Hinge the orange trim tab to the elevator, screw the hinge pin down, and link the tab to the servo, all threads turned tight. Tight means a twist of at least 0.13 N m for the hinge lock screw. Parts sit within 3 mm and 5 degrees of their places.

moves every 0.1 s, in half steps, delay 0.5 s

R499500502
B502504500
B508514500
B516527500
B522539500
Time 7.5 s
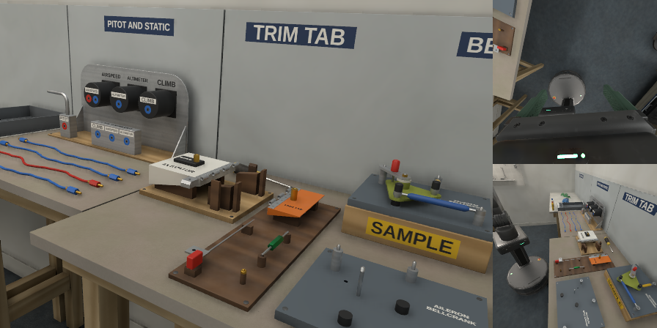C517 R458510297500600500499500400110e375430333

B527547500
B528551500
B527548500
B523542500
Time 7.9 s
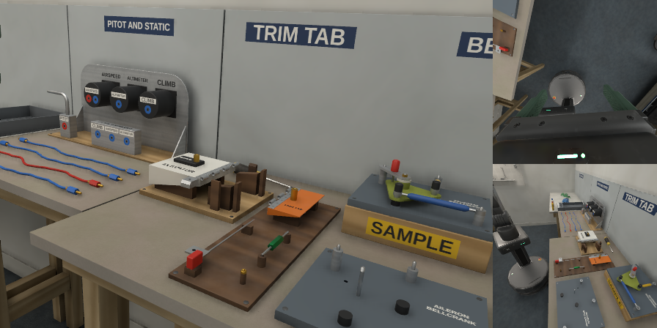C517 R460510302500600500499500400110e378430338

B518532500
R495498496 B511519500
hold
hold
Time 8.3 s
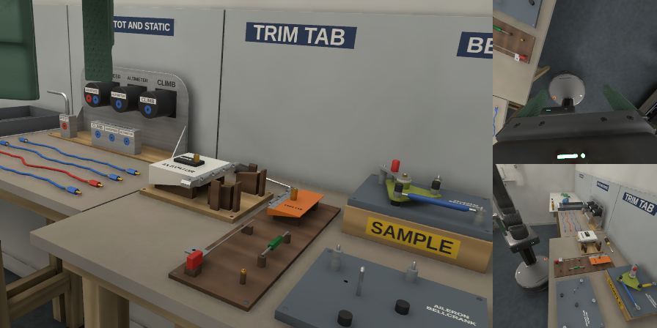C517 R473510324500600500499500400110e390430359

hold
hold
hold
hold
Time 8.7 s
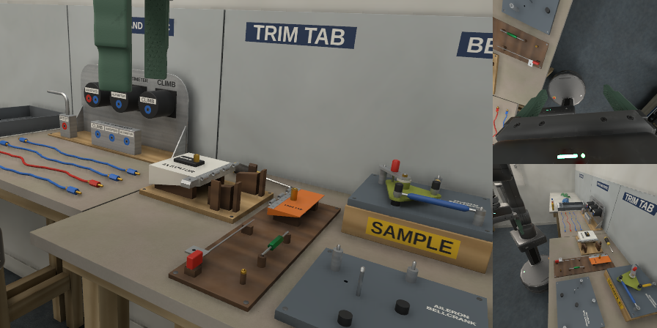C517 R478510334500600500499500400110e395430368

hold
R502502510500498500460
R507504521500494500460
R516510538500490500460
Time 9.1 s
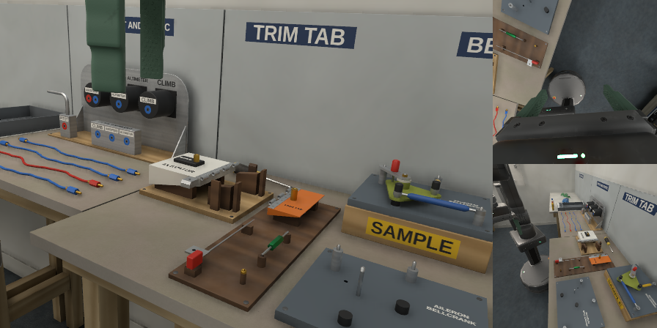C517 R478510333500600500499500400110e395430368

R525514556500486500500
R534522576500480500500
R540526591501476498460
R541526597501474498475
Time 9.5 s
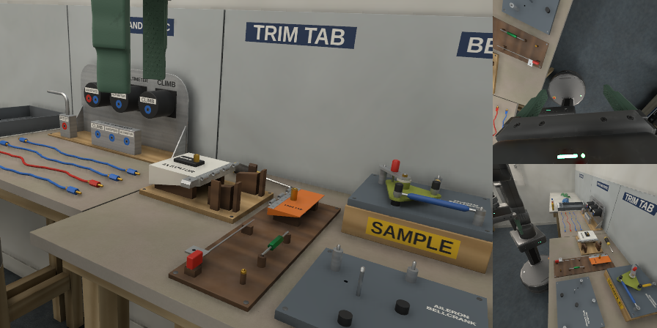C517 R479511335500600500501500400110e395430368

R542526595500474500500
R542526595500476500500
R542526595501476498500
R540524594501476498500
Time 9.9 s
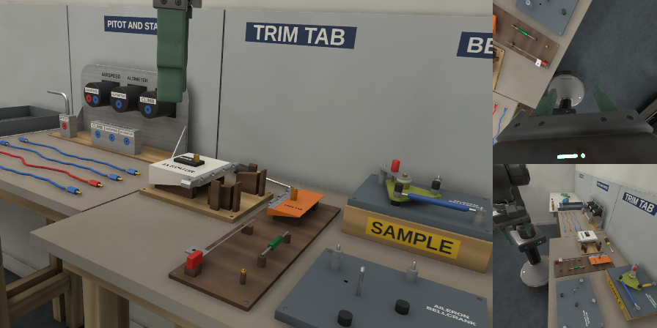C517 R486515350500600500515500401052e400431371

R540524594501476498500
R541526592501474498500
R541526592502474501500
R540530594502474501500
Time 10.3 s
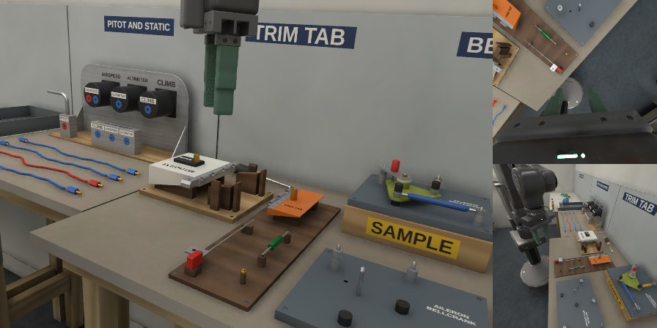C517 R495521370500600499533500406046e408433377

R540536594501474498500
R537542588501476498500
R536544583501476498500
R537548581501476498500
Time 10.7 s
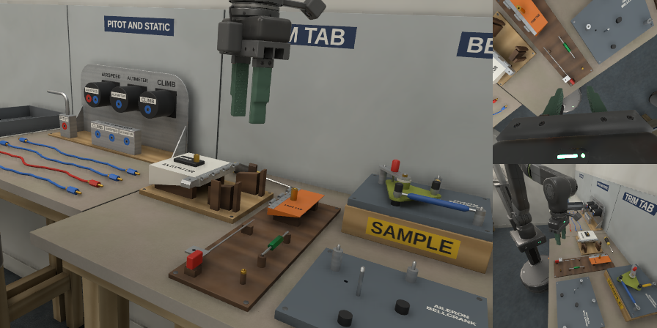C517 R506528393499600500553500415046e417438385

R535550582501476498500
R535550582500476500500
R534550579500476500500
R534552576501476498500
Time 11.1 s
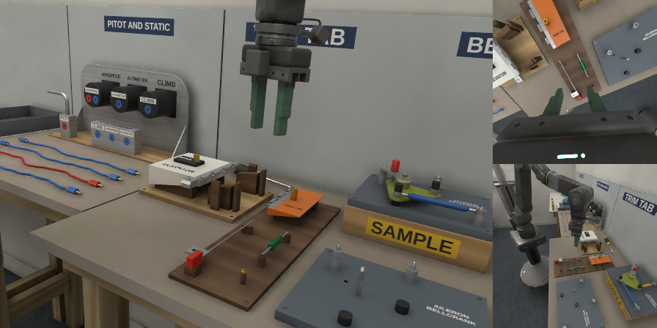C517 R513536410500600500566500425046e428445394

R532552572501478498500
R527552565501482498500
R525552556503488500500
R517546539503494500500
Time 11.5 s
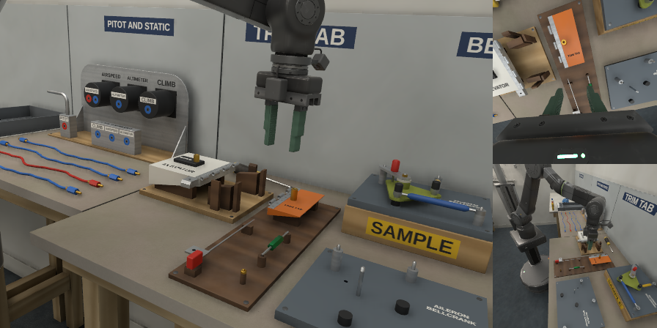C517 R522547428499600499578500438046e438455405

R511538524500496500500
R504524514
R502514507
hold
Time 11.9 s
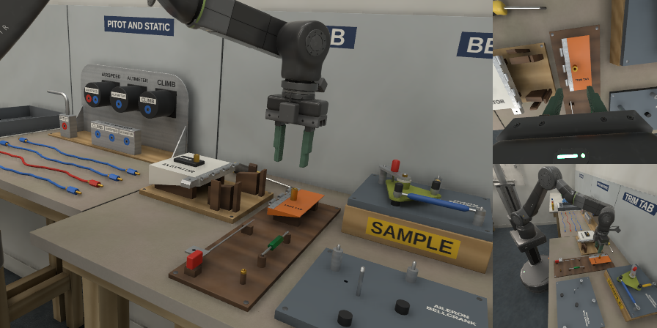C517 R529560443500600500586500449046e446467414

hold
hold
hold
hold
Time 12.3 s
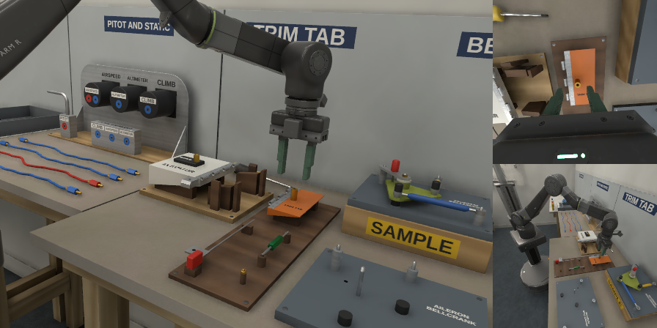C517 R530565446499600500587500450046e449472417

R495496496
hold
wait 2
R501500496
R505502494501502498500
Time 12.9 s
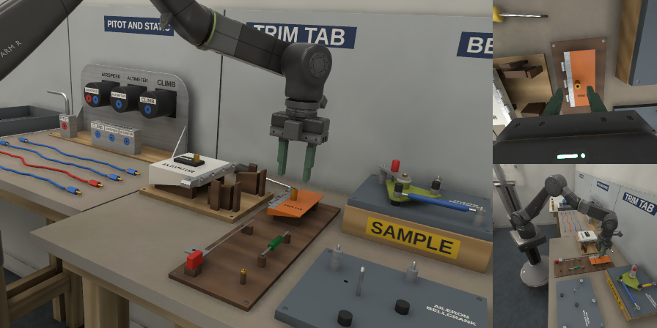C517 R530565446500600500587500450046e449472417

R508510493
R505518497
R503524497
R500526497
R497530497
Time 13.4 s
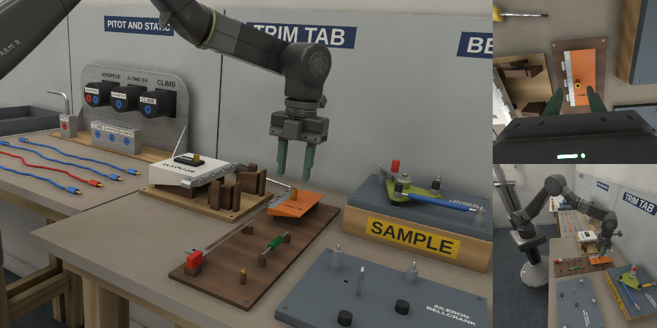C517 R530565446500600500587500450046e449472417

R497528497
R498520499
R498512499
hold
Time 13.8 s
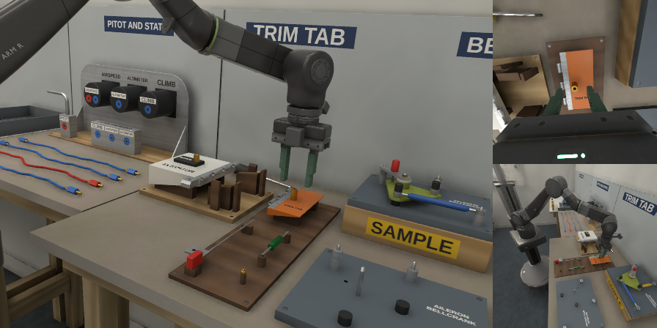C517 R532570445500600500586500450046e451475417

hold
R498498499
R498498499500500500460
R498498499500500500460
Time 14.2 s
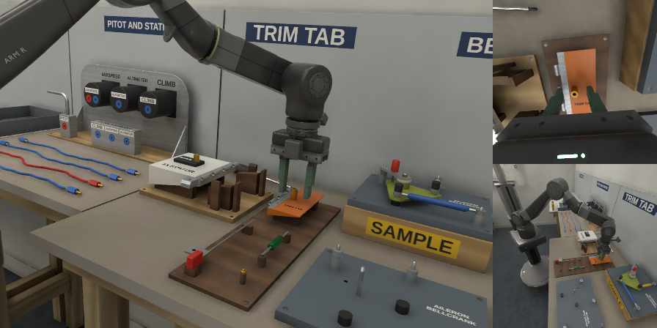C517 R532575445500600500586500450046e452477418

R497498497500500500460
R497498497500500500460
R498498499500500500477
hold
hold
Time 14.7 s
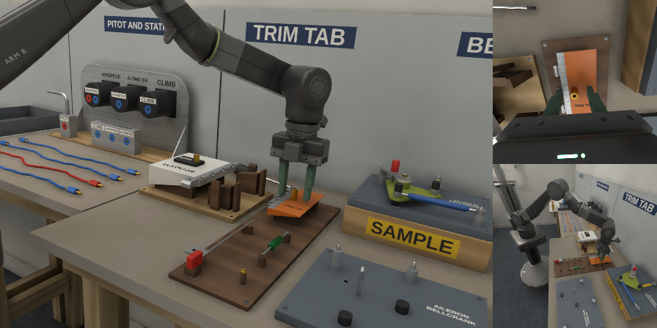C517 R532576445500600500586500450033e452477418

hold
hold
hold
R497488497
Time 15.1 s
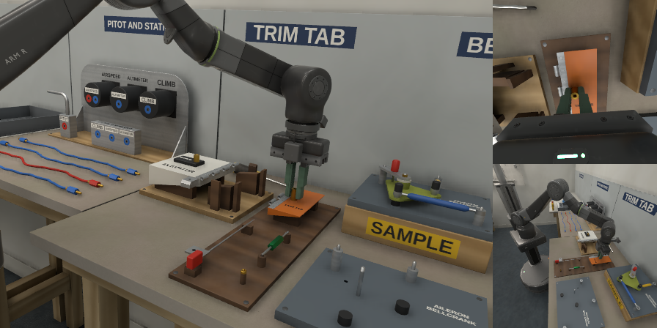C517 R532576445500600500586500450013e452477418

R497476497
R492460501
R481446505
R462436513
R443436521
R425450527
R413466532
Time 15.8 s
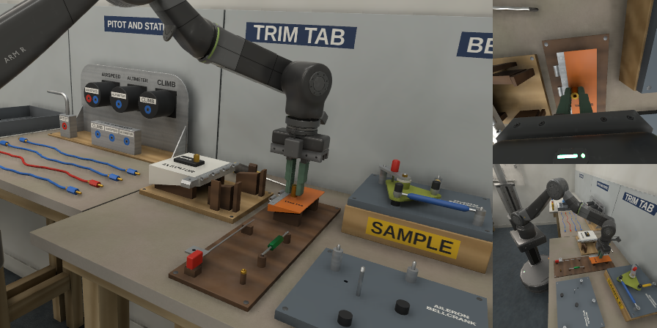C517 R531572446500600500586500450013e451475418

R408486534
R408500534
R425512527
R445518517
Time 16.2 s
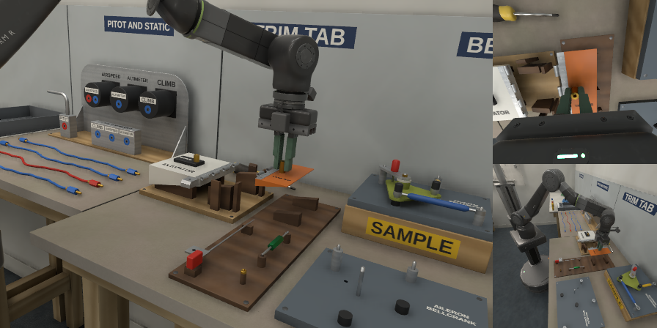C517 R520560450500600500586500450013e441464417

R470518509
R485512503
hold
R496500499
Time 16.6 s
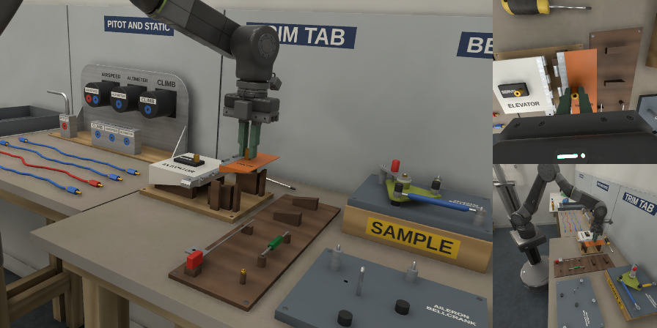C517 R502559457501600500586500450013e429456419

hold
hold
R498502499
R498506499
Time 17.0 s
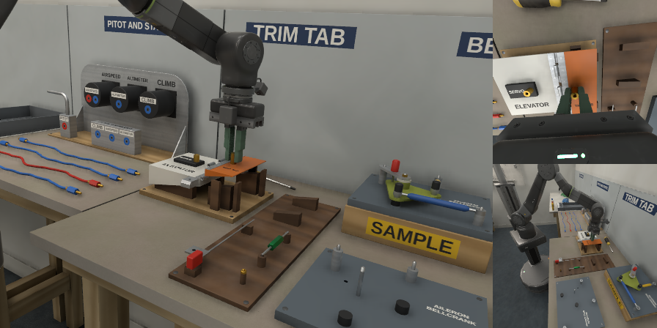C517 R497562459500600500586500450013e428455420

R498512499501500498500
R498516499
R497516497
R498514499
R498512499
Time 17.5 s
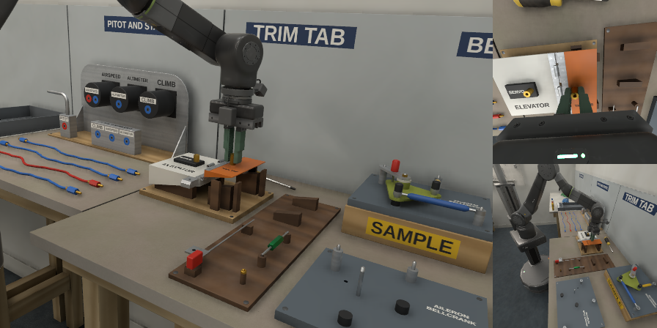C517 R497563459500600500586500450013e428456421

R498508499
hold
hold
R498498496500500497519
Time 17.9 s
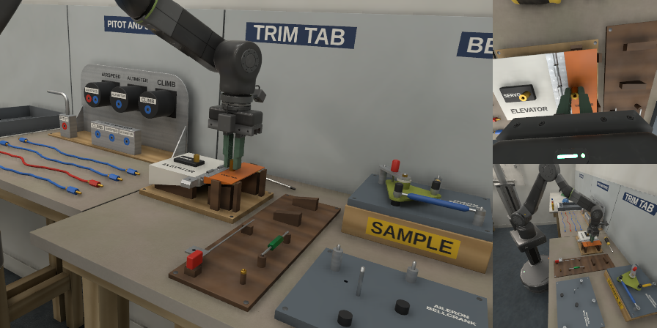C517 R497567459501600501586500450013e429457422

hold
R498498499500500500500
hold
hold
hold
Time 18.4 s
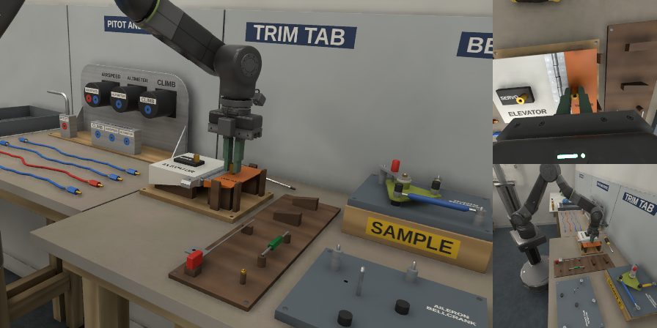C517 R498568459501600500586500450013e429457422

hold
hold
R497490497500500500503
R498482496
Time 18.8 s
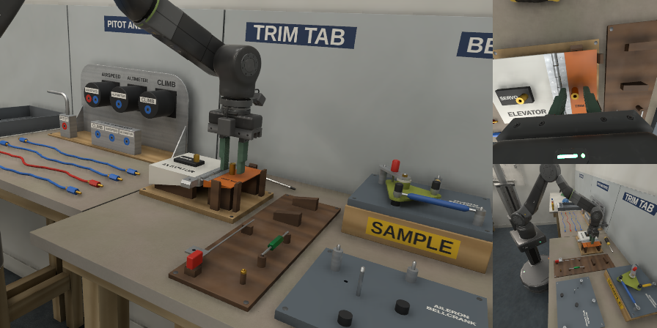C517 R498568459501600500586499450032e430458422

R496468486
R494460472
R492462450
R489472430
R488484413
R484492405
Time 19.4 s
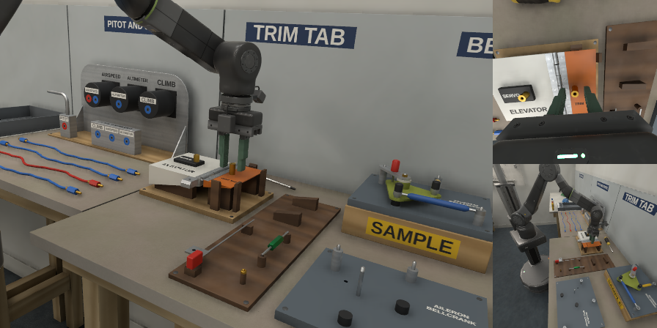C517 R497565458501600500586499450035e428456421

R483498399
R484498398
R484498398
R483498399
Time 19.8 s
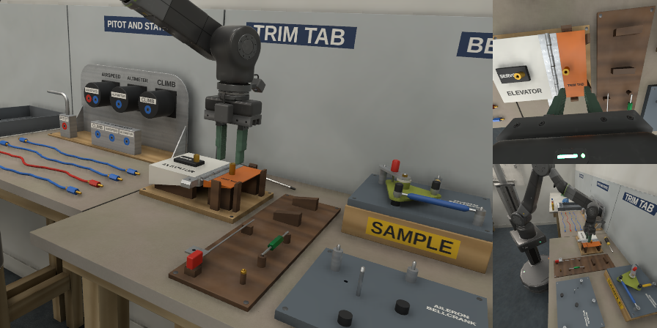C517 R495559445501600500586499450035e425449412

R483498399
R483498399
R485504401
R485512406
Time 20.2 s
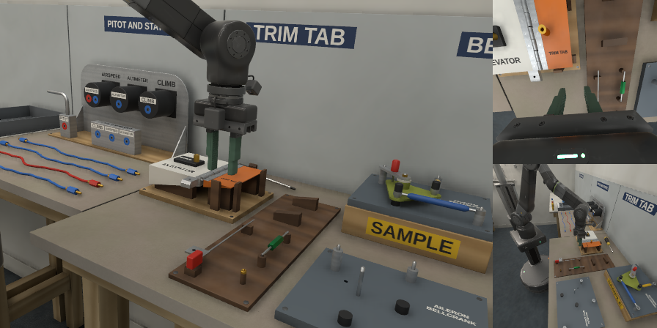C517 R492559423501600500586499450035e422443401

R486524415499500502500
R487536423
R489548437
R492548453
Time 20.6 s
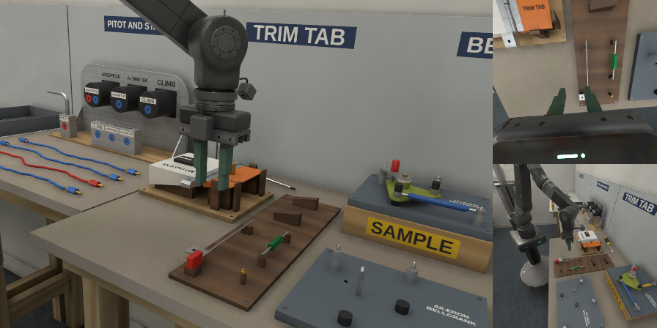C517 R489559402501600501586499450035e419440391

R495538471
R496522486
hold
hold
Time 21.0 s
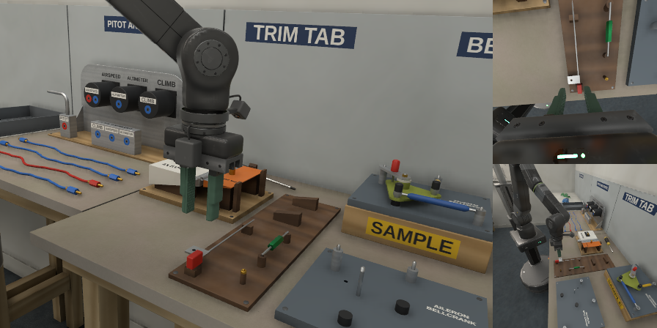C517 R487567385500600500586500450035e423441386

hold
R498500499
R498502499
R498508499500498500500
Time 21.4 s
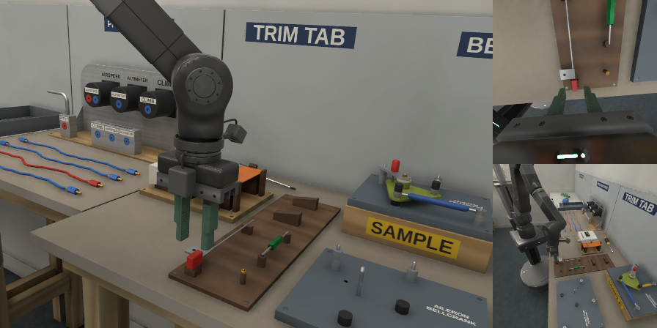C517 R486573381500600500586500450035e427443385

R500516500
R500528500
R498536499
R498530499
R498518499
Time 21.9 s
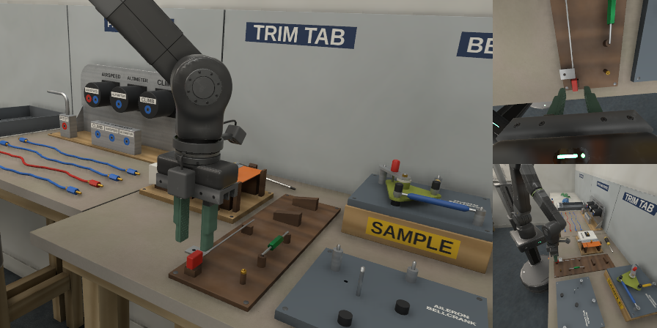C517 R486573381500600500586500450035e428443385

R497508500
hold
hold
R498498499500498500465
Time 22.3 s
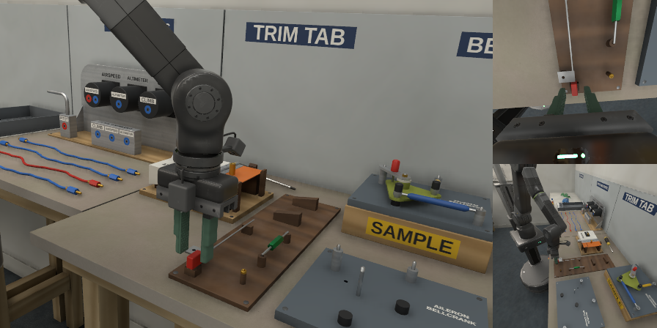C517 R486580381500600500587500450035e432446386

hold
hold
hold
hold
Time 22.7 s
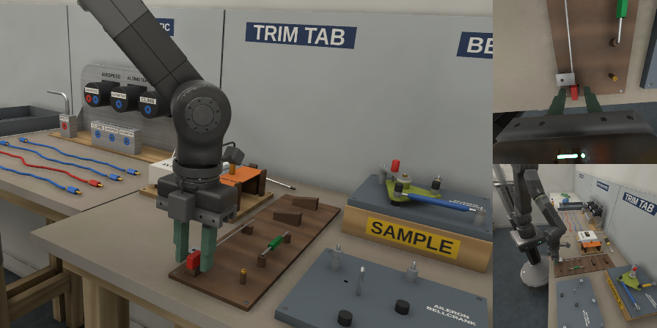C517 R486581381500600500587500451035e433447386

hold
hold
hold
hold
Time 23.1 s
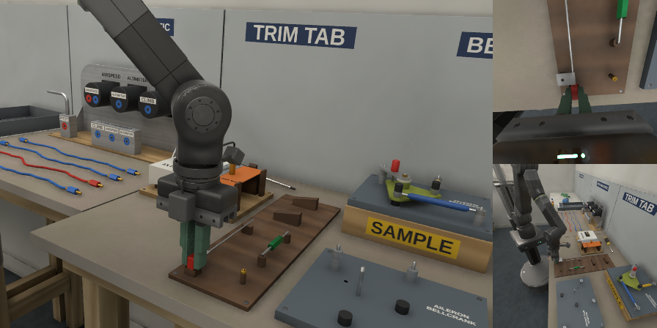C517 R486581381500600500587500451011e433447386

hold
R499500502
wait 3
R496494499
R493484502
R482468509
R466458517
R449456526
R436460536
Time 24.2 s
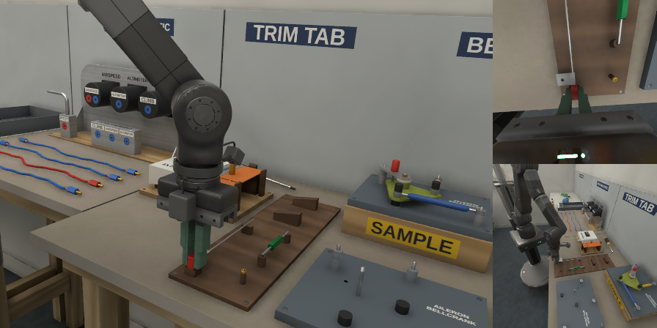C517 R486581382500600500587500451011e433447386

R425472542
R420486546502502501500
R423498548
R430504546
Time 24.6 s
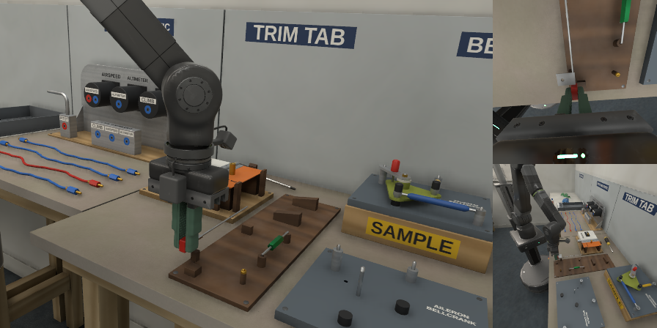C517 R480573385500600500587500451011e424441387

R449506541
R468504533
R488502521
R498498512
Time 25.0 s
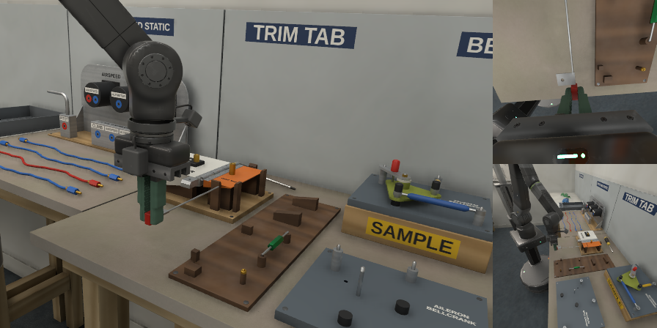C517 R464570395500600500587500450011e411436389

R502498504
hold
hold
hold
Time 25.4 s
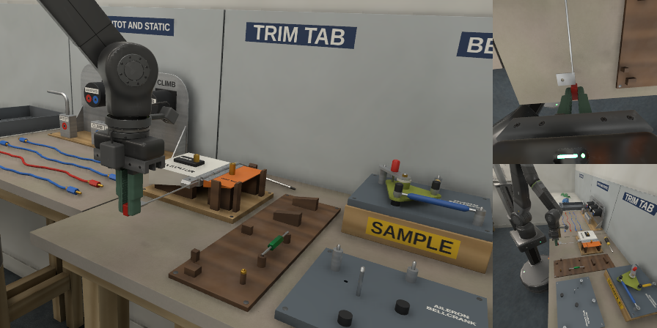C517 R456571402500600500587500450011e407435392

hold
R502500501
R502500504
R505500509
R507498513
R511498519
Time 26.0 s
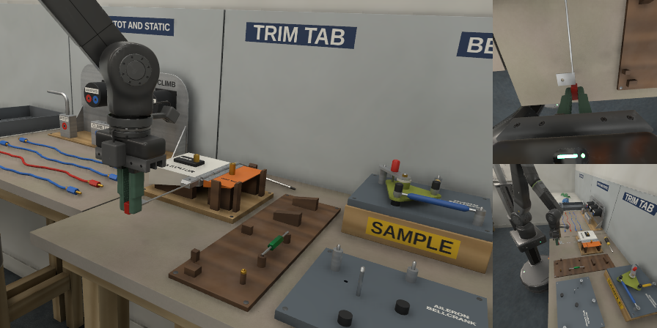C517 R457571403500600500587500450011e407435392

R512498523
R516500528
R518500532
R520500536
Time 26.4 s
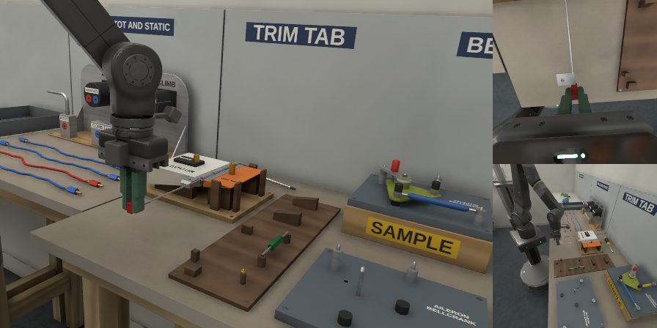C517 R458571405500600500587500451011e408435394

R520498536
R521498538498500499500
R522500540
R523500542
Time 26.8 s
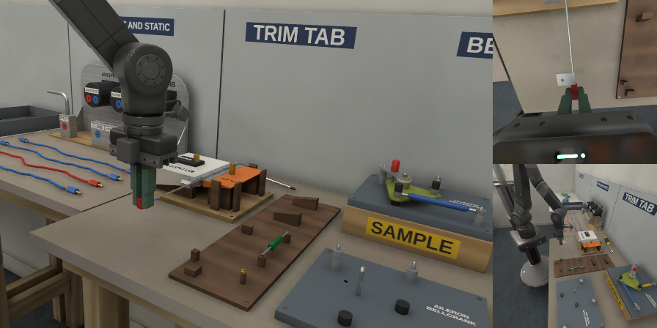C517 R461571411500600500587500450011e410437397

R525500543
R525500543
R525500543
R522500540
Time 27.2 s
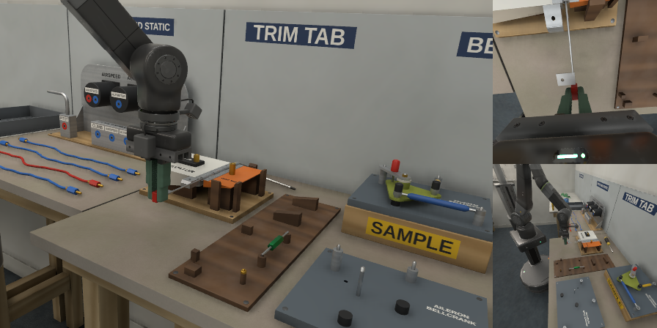C517 R466571419500600500587500450011e412439401

R521500538
R518500532
R518500532
R509502520
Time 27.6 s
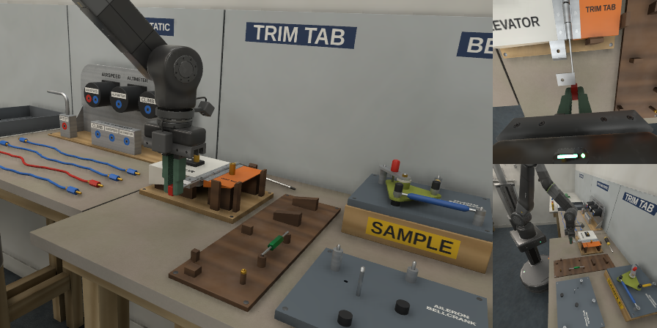C517 R472571429500600500587500450011e416442406

R504500508
R502500501
hold
hold
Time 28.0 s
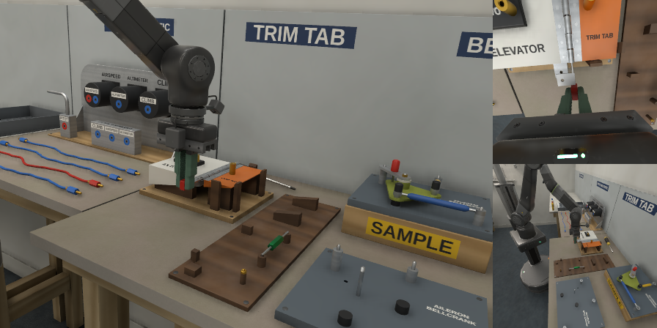C517 R476571436500600499587500450011e418445410

R500500497501500498515
hold
hold
hold
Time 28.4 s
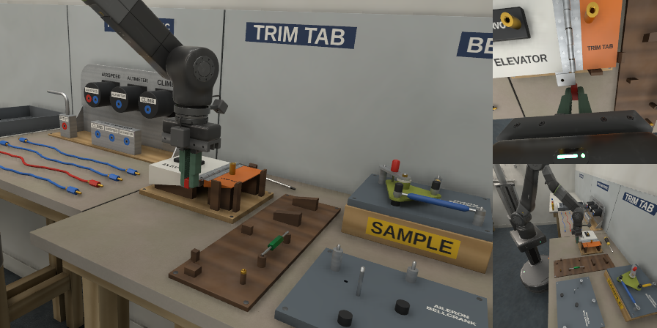C517 R477571438500600499587500450011e419445411

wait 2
R497498497
hold
R498498496
R498498496
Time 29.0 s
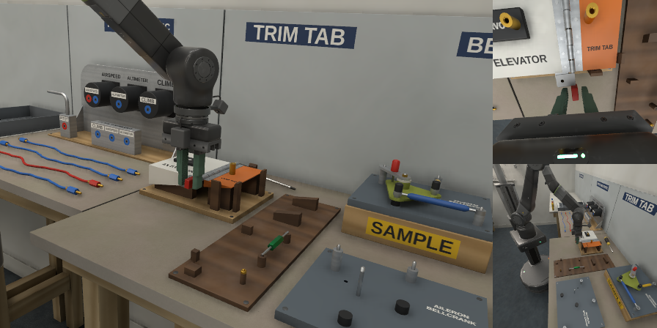C517 R477571438501600500587499450026e419445411

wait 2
R497492497
R498484496
R503472490500496500500
R509468479500490500500
R518472458500480500500
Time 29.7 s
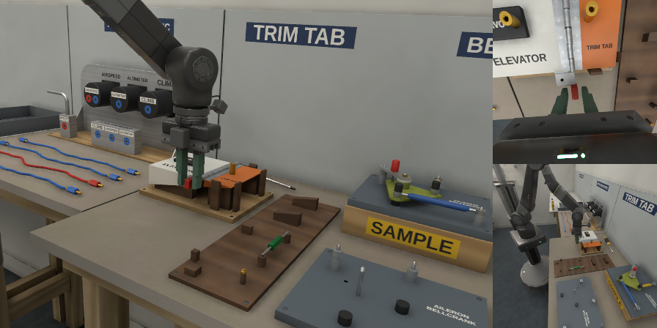C517 R477571437501600500587499450026e418445411

R527478437500470500500
R535488421500462500500
R539494413500458500500
R541498410500456500500
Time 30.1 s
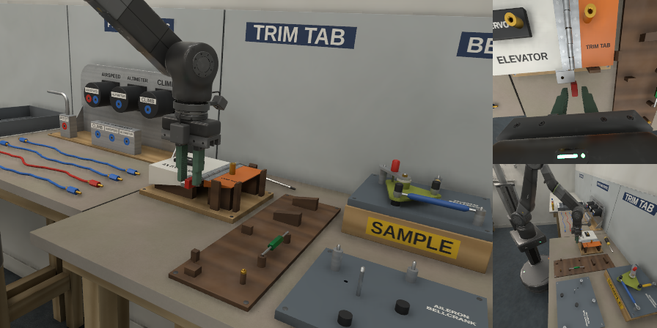C517 R477567436501600500588499452026e417443408

R543498409500456500500
R540498409500456500500
R540500409498456499500
R540502412498456499500
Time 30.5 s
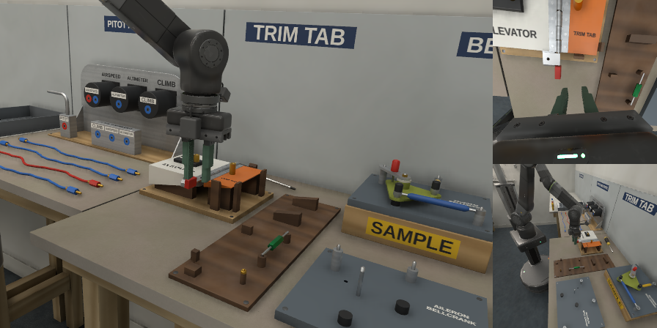C517 R485563420500600500598500478026e419442400

R539506413500454500500
R536518416500454500500
R536532424498456499500
R528542440498464499500
